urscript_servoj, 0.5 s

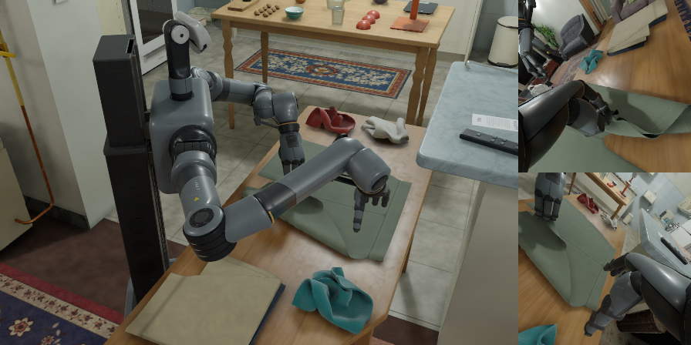R joints -1 91 20 112 117 -76 -32, 493 -370 883, -2 0 -100, 57 82 -1, 96, tips 17 -13 122, 29 106 123, 6 107 125, -18 107 121. L joints 53 42 -52 140 68 -74 13, 358 -75 800, 0 0 -100, -8 100 0, 0, tips 18 -45 120, 25 -59 125, 6 -59 125, -13 -52 121. Torso joints 439. Base. Camera 115 -1265 1657, 11 82 -57, 99 -14 -1
servoj([-0.0167, 1.5819, 0.3535, 1.9526, 2.0484, -1.3263, -0.5506]) # right
rq_move(0) # right
set_thumb([0.017, -0.013, 0.122]) # right
set_index([0.029, 0.106, 0.123]) # right
set_middle([0.006, 0.107, 0.125]) # right
set_ring([-0.018, 0.107, 0.121]) # right
servoj([0.9209, 0.7296, -0.9119, 2.4460, 1.1867, -1.2996, 0.2283]) # left
rq_move(255) # left
set_thumb([0.018, -0.045, 0.120]) # left
set_index([0.025, -0.059, 0.125]) # left
set_middle([0.006, -0.059, 0.125]) # left
set_ring([-0.013, -0.052, 0.121]) # left
set_torso([0.439])
set_base([0.000, 0.000, 0.0000])

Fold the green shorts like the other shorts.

servoj([0.0714, 1.5726, 0.2390, 1.9374, 2.0260, -1.3081, -0.5621]) # right
set_thumb([0.017, -0.011, 0.123]) # right
set_index([0.029, 0.105, 0.125]) # right
set_middle([0.006, 0.105, 0.125]) # right
set_ring([-0.018, 0.105, 0.121]) # right
servoj([0.9174, 0.7307, -0.9153, 2.4469, 1.1816, -1.2973, 0.2271]) # left
set_thumb([0.021, -0.068, 0.109]) # left
set_index([0.023, -0.040, 0.117]) # left
set_middle([0.006, -0.047, 0.120]) # left
set_ring([-0.013, -0.053, 0.121]) # left
set_torso([0.440])
set_base([0.000, 0.000, 0.0004])
